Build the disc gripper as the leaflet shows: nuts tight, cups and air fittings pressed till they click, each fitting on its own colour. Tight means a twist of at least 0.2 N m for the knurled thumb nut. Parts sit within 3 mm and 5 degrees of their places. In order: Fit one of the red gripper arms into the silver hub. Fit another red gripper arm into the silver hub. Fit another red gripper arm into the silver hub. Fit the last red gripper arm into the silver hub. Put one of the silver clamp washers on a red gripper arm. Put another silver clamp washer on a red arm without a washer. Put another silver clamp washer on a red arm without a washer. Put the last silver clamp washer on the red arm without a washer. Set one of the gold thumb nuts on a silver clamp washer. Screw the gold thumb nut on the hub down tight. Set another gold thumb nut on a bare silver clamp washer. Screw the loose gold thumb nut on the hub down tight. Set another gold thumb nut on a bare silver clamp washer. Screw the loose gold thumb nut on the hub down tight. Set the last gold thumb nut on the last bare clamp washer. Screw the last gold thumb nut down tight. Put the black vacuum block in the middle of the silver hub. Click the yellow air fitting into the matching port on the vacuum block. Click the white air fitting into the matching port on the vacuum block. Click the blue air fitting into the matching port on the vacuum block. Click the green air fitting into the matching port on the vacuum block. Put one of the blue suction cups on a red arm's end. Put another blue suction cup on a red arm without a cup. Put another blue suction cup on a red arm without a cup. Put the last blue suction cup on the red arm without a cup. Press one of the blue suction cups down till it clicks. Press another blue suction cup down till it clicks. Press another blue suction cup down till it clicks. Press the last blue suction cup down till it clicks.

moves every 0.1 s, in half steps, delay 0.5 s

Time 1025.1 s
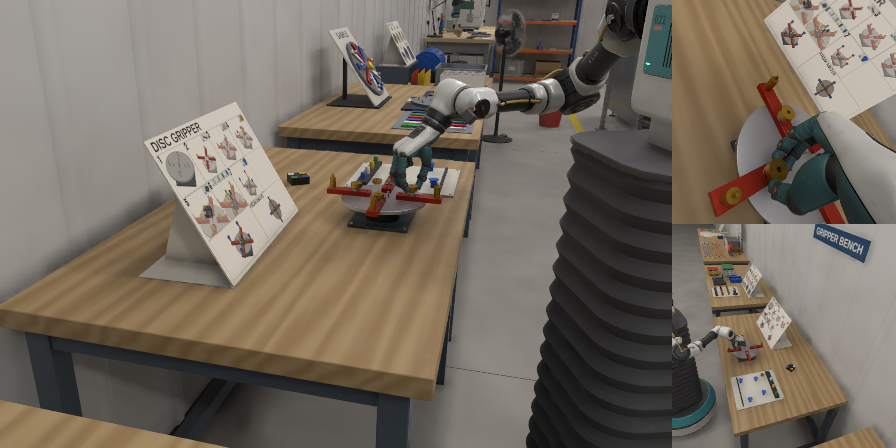C521 R545602580500600500404500472017t514529624i524562626m506560625r490543556l478542551e645554610

R503500495501620498500
R503500495501620498500
R502500494501612498500
R502498494501596498500
R502498494501562498500
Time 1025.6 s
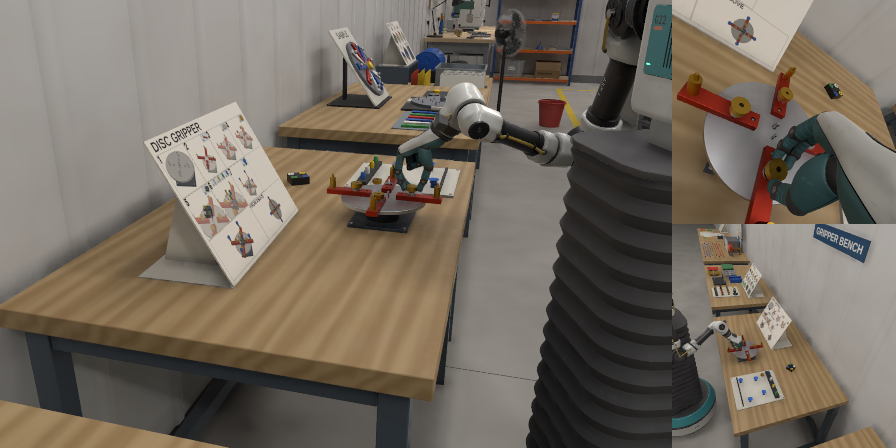C521 R546602580499600499417500556017t515528624i524562626m506559625r490543556l478542551e642582572

R501498496501528498500
hold
hold
R498498496500498500500t502511498i499493498m500495499
R496496495500490500500t501504499i500497499m500498499
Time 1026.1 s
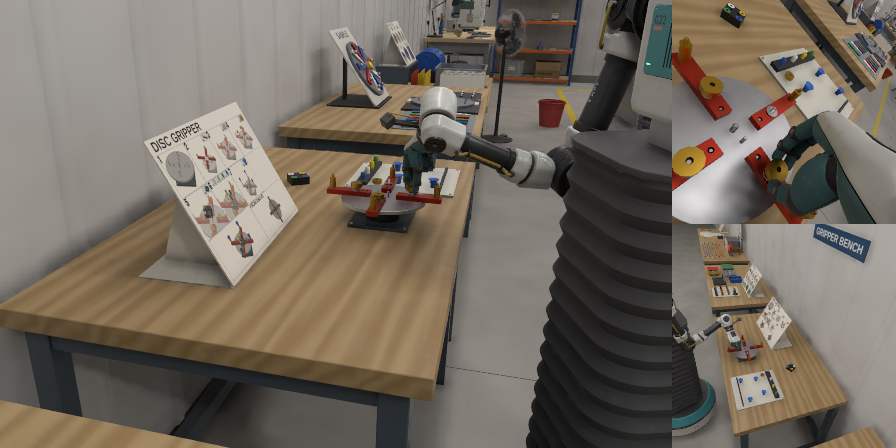C521 R547603580499600500496500600017t515528624i524562626m506559625r490543556l478542551e622585548

R496496495500472500500t500499500i500501500m500501500
R496498495500450500500t500497500i500503500m500503500
R497498498497418501500t500495500i499504500m500504500
R498498499499392502500t500495500i499506499m500508499r500499502l500499501
R500496500500378500500t500499500m500508499r500498506l501498505
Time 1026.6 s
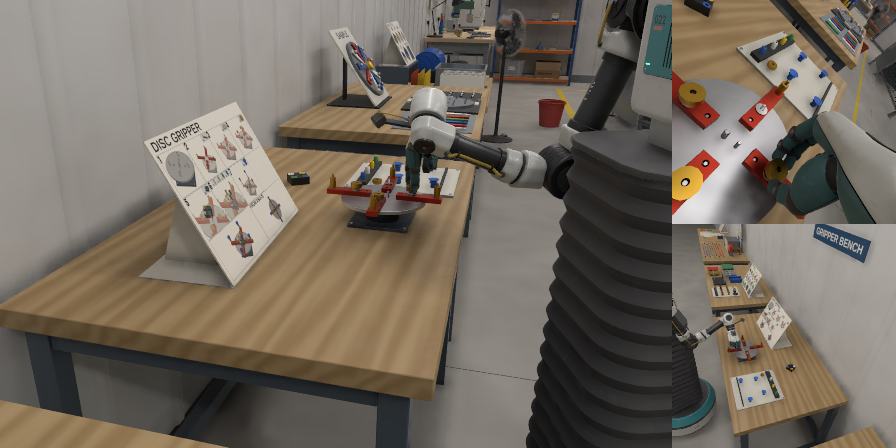C521 R547603580500600500508500600017t515528624i524562626m507559625r490543556l478542551e619584547

R501496498502376501500i500502500m500505500r500498504l500499504
R501494498499382502500m500501500r500497504l501498504
R501496496499392502500r500498504l501498503
R501496496499398502500m500499500l501499503
R501498496500400500500
